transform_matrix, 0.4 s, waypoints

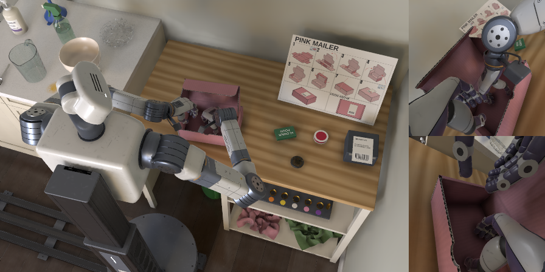R 464 -218 817, 1 0 -100, 68 73 1, 51, tips 15 14 124, 21 80 125, 4 80 125, -13 81 121, -28 82 109. L 415 -148 936, 15 -10 -98, -83 53 -18, 21, tips 15 -29 124, 21 -65 125, 4 -65 126, -13 -65 121, -28 -68 109. Base. Camera -503 -559 2399, 49 19 -85, 26 -96 -7
right matrix: -0.729 0.684 0.009 0.464 0.684 0.729 -0.001 -0.218 -0.007 0.005 -1.000 0.817; gripper: 0.051; thumb: 0.015 0.014 0.124; index: 0.021 0.080 0.125; middle: 0.004 0.080 0.125; ring: -0.013 0.081 0.121; little: -0.028 0.082 0.109
left matrix: -0.543 -0.827 0.149 0.415 -0.840 0.534 -0.096 -0.148 0.000 -0.177 -0.984 0.936; gripper: 0.021; thumb: 0.015 -0.029 0.124; index: 0.021 -0.065 0.125; middle: 0.004 -0.065 0.126; ring: -0.013 -0.065 0.121; little: -0.028 -0.068 0.109
base: 0.000 0.000 0.000

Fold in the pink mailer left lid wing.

right matrix: -0.729 0.684 0.009 0.466 0.684 0.729 -0.002 -0.219 -0.008 0.005 -1.000 0.816; gripper: 0.045; thumb: 0.015 0.019 0.124; index: 0.020 0.076 0.125; middle: 0.003 0.083 0.125
left matrix: -0.543 -0.827 0.145 0.417 -0.840 0.535 -0.094 -0.148 0.001 -0.173 -0.985 0.935; thumb: 0.015 -0.029 0.125; index: 0.021 -0.065 0.126
